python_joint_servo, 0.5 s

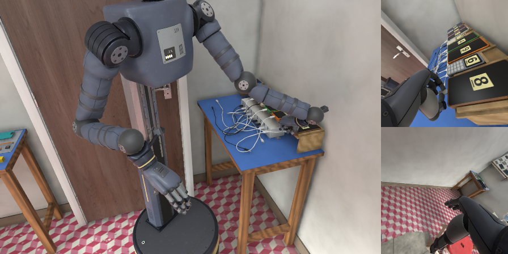R joints -28 13 17 131 29 -71 -14, 338 -302 219, 0 0 -100, 99 17 0, 96, tips 15 -12 123, 21 106 124, 4 106 125, -13 107 122, -28 104 102. L joints 37 4 20 36 -40 -109 145, 443 410 104, -13 15 -98, 93 -34 -17, 0, tips 10 -40 105, 18 -57 108, 7 -45 63, -10 -43 56, -22 -42 51. Torso joints 937. Base. Camera 752 -672 830, -55 64 -54, 78 62 -5
right.servo_j([-0.481, 0.231, 0.296, 2.295, 0.498, -1.233, -0.240])
right.gripper.move(0.096)
right.move_thumb(0.015, -0.012, 0.123)
right.move_index(0.021, 0.106, 0.124)
right.move_middle(0.004, 0.106, 0.125)
right.move_ring(-0.013, 0.107, 0.122)
right.move_little(-0.028, 0.104, 0.102)
left.servo_j([0.640, 0.078, 0.342, 0.635, -0.691, -1.898, 2.530])
left.gripper.move(0.000)
left.move_thumb(0.010, -0.040, 0.105)
left.move_index(0.018, -0.057, 0.108)
left.move_middle(0.007, -0.045, 0.063)
left.move_ring(-0.010, -0.043, 0.056)
left.move_little(-0.022, -0.042, 0.051)
torso.move(0.937)
base.move(0.000, 0.000, 0.000)

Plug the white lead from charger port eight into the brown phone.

right.servo_j([-0.473, 0.229, 0.288, 2.293, 0.488, -1.239, -0.236])
left.servo_j([0.685, 0.101, 0.345, 0.556, -0.691, -1.862, 2.544])
left.move_thumb(0.021, -0.063, 0.086)
left.move_index(0.026, -0.031, 0.086)
left.move_middle(0.007, -0.045, 0.062)
left.move_ring(-0.010, -0.043, 0.055)
left.move_little(-0.022, -0.042, 0.052)
